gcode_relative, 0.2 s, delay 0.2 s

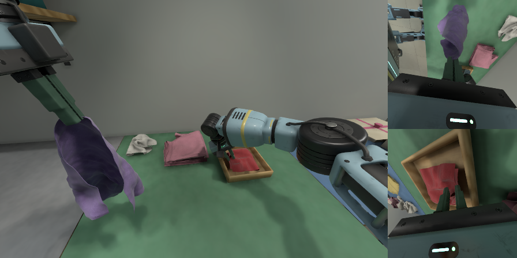R 629 -221 52, -1 -48 -88, 3 88 -48, 14. L 433 175 399, 0 -19 -98, 100 1 0, 2. Base. Head -6 34. Camera 223 -9 503, 82 -8 -57, -10 -99 0

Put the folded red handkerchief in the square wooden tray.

T1 G91 G1 X-8.5 Y7.7 Z28.2 A3.5 B0.0 C5.0 S20.1
T2 G91 G1 X2.8 Y-3.3 Z-0.2 A-0.1 B0.0 C3.2 S1.5
